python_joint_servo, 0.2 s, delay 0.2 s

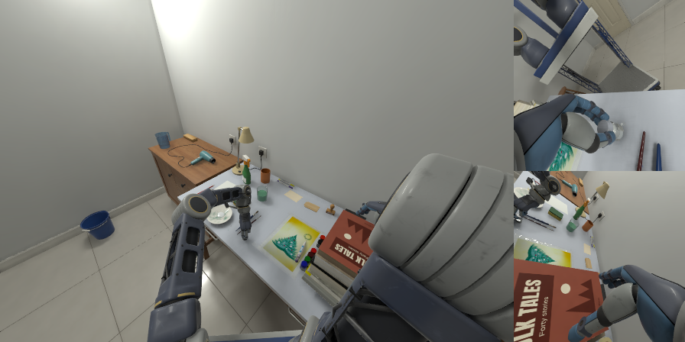R joints 40 0 -14 125 47 42 -86, 496 -381 346, 0 0 -100, 100 0 0, 81, tips 13 -10 103, 18 89 104, 3 90 105, -11 90 102. L joints 14 80 52 62 145 -90 41, 702 34 44, 0 0 -100, 99 16 0, 17, tips 12 -23 104, 20 -51 105, 5 -55 105, -9 -36 47. Torso joints 535. Camera 151 -4 795, 83 -4 -56, -5 -100 0
right.servo_j([0.692, -0.004, -0.249, 2.176, 0.812, 0.732, -1.498])
right.gripper.move(0.081)
right.move_thumb(0.013, -0.010, 0.103)
right.move_index(0.018, 0.089, 0.104)
right.move_middle(0.003, 0.090, 0.105)
right.move_ring(-0.011, 0.090, 0.102)
left.servo_j([0.243, 1.401, 0.911, 1.086, 2.532, -1.567, 0.714])
left.gripper.move(0.017)
left.move_thumb(0.012, -0.023, 0.104)
left.move_index(0.020, -0.051, 0.105)
left.move_middle(0.005, -0.055, 0.105)
left.move_ring(-0.009, -0.036, 0.047)
torso.move(0.535)

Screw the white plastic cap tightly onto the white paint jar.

left.servo_j([0.149, 1.398, 0.886, 1.078, 2.339, -1.686, 0.357])
left.gripper.move(0.003)
left.move_thumb(0.014, -0.043, 0.097)
left.move_index(0.018, -0.042, 0.102)
left.move_middle(0.004, -0.045, 0.101)
